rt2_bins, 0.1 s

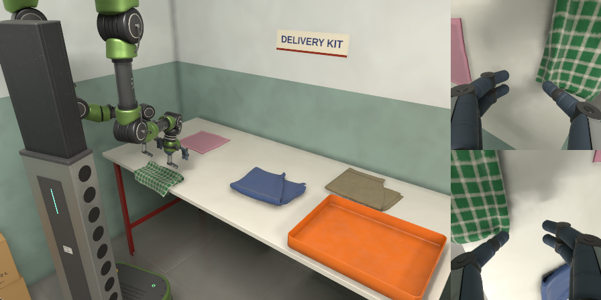R 408 -207 897, 38 -13 -92, 87 -28 40, 49, tips 0 -34 145, 12 32 147, -12 32 147. L 473 -10 897, 39 -12 -91, -87 28 -41, 48, tips 0 33 145, 12 -32 146, -12 -32 146. Base. Camera -932 -1056 1704, 82 37 -43, 40 -92 -2

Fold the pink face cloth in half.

0 131 130 130 128 128 130 139 128 122 128 128 133 128 128 133 128 129 130 130 128 128 130 139 128 133 128 128 122 128 128 122 128 128 128 128
